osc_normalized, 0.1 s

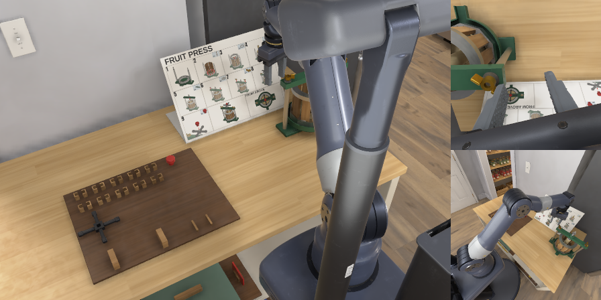R 638 -181 247, 0 -1 -100, -25 97 -1, 51. Base. Camera -342 485 1041, 66 -32 -68, -47 -88 -4

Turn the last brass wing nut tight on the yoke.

[0.023, -0.053, -0.001, 0.000, 0.000, 0.000, 0.07, 0.000, 0.000, 0.000]
